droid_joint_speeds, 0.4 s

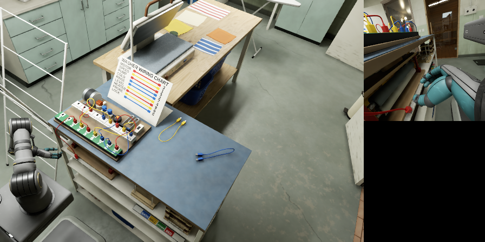R joints -50 65 21 99 108 -86 56, 346 228 810, 82 -10 -57, -12 -99 1, 31, tips 13 18 104, 18 61 105, 3 61 105. Torso joints 574. Base. Camera -134 -741 2156, 62 27 -73, 51 -85 12

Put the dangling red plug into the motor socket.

[-0.12, 0.42, -0.06, -0.22, -0.17, 0.16, 0.08, 0.62, 0.000, 0.000, 0.000, 0.000, 0.000, 0.000, 0.000, 0.000, 0.000, 0.000, 0.000, 0.000, 0.000]
